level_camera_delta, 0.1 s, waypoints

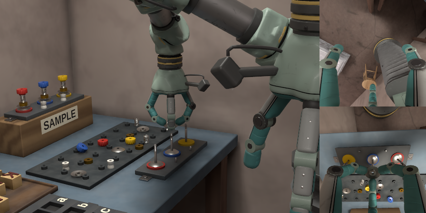R 18 383 1146, 0 100 1, -87 0 -50, 28, tips 0 -22 132, 20 10 132, -19 11 132. L 148 210 446, 0 100 0, -59 0 81, 142, tips 0 82 147, 71 -41 147, -71 -41 147. Base. Camera 468, -1 28 96, 100 2 0

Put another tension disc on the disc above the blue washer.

R501509499500501500485t500505497i492496495m508496495 L500500501 B500500500
